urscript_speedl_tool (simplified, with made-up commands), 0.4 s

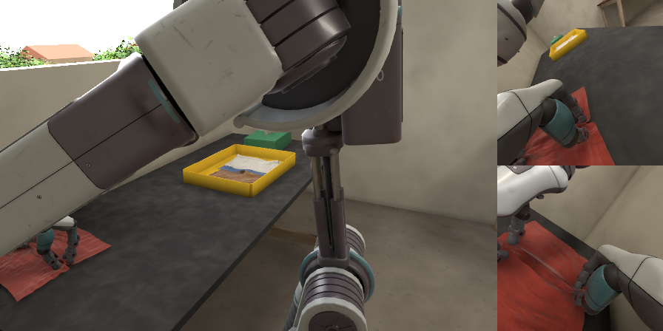R -686 547 875, 0 100 -1, -50 -1 -87, 6, tips 23 41 151, 30 60 151, 6 74 152. L -517 544 788, 0 100 1, -50 1 -87, 15, tips 22 -35 153, 30 -67 155, 5 -72 155. Base. Camera 565, -1 35 94, 100 3 0

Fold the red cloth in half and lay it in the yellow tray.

right: speedl(in_tool([0.000, -0.002, 0.005, 0.00, 0.00, 0.00]), a=5)
right: rq_move(255)
right: set_thumb([0.000, 0.017, -0.005])
right: set_index([-0.001, -0.018, -0.004])
right: set_middle([0.002, -0.016, -0.002])
left: speedl(in_tool([0.000, 0.000, 0.002, 0.00, 0.00, 0.00]), a=5)
left: rq_move(255)
left: set_thumb([0.000, -0.017, 0.000])
left: set_index([0.000, 0.007, -0.002])
left: set_middle([0.000, 0.018, -0.001])
set_base([0.000, 0.000, 0.000])
